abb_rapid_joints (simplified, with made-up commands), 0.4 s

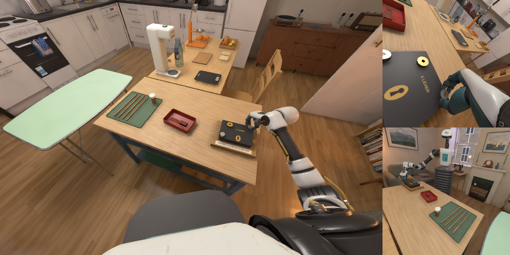R joints 9 44 100 45 -66 -1, 488 -427 838, 0 0 -100, 99 14 0, 18, tips 14 29 124, 24 62 126, 5 62 125, -10 41 57, -22 41 52. Torso joints 331. Base. Head -9 50. Camera 90 -17 1424, 60 -9 -80, -15 -99 0
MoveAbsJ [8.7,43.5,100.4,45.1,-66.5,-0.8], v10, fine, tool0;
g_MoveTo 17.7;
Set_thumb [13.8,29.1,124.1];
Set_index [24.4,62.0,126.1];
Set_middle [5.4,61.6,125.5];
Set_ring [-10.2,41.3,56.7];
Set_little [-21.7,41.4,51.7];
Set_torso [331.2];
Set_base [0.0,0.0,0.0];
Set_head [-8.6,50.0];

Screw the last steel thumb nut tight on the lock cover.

MoveAbsJ [8.0,41.6,102.0,38.4,-67.4,6.9], v80, fine, tool0;
g_MoveTo 2.9;
Set_thumb [17.1,45.4,119.6];
Set_index [22.1,50.2,122.1];
Set_middle [5.3,52.1,121.4];
Set_ring [-10.1,43.2,55.8];
Set_little [-21.6,42.2,50.8];
Set_base [-0.1,0.0,0.0];
